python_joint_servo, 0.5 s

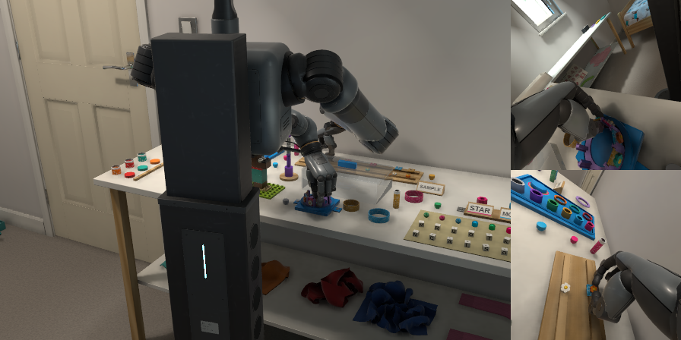R joints 35 32 -38 80 58 -55 -19, 647 -127 20, 0 0 -100, 65 76 1, 2, tips 16 32 108, 25 56 110, 6 45 63, -14 43 56. L joints 73 15 -95 106 96 -39 -45, 241 -192 39, -6 -8 -100, 72 68 -9, 0, tips 16 -35 123, 24 -55 125, 6 -45 64, -14 -43 56. Torso joints 651. Base. Camera -1179 -462 725, 88 29 -38, 30 -95 -3
right.servo_j([0.607, 0.563, -0.659, 1.388, 1.005, -0.952, -0.333])
right.gripper.move(0.002)
right.move_thumb(0.016, 0.032, 0.108)
right.move_index(0.025, 0.056, 0.110)
right.move_middle(0.006, 0.045, 0.063)
right.move_ring(-0.014, 0.043, 0.056)
left.servo_j([1.274, 0.270, -1.652, 1.844, 1.682, -0.681, -0.792])
left.gripper.move(0.000)
left.move_thumb(0.016, -0.035, 0.123)
left.move_index(0.024, -0.055, 0.125)
left.move_middle(0.006, -0.045, 0.064)
left.move_ring(-0.014, -0.043, 0.056)
torso.move(0.651)
base.move(0.000, 0.000, 0.000)

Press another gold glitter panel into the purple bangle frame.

right.servo_j([0.606, 0.563, -0.660, 1.387, 1.005, -0.951, -0.334])
right.gripper.move(0.015)
right.move_thumb(0.017, 0.023, 0.108)
right.move_index(0.026, 0.067, 0.110)
right.move_middle(0.006, 0.045, 0.069)
right.move_ring(-0.014, 0.040, 0.062)
left.servo_j([1.274, 0.270, -1.652, 1.844, 1.681, -0.680, -0.791])
left.move_thumb(0.019, -0.046, 0.120)
left.move_index(0.023, -0.044, 0.121)
left.move_ring(-0.013, -0.042, 0.057)
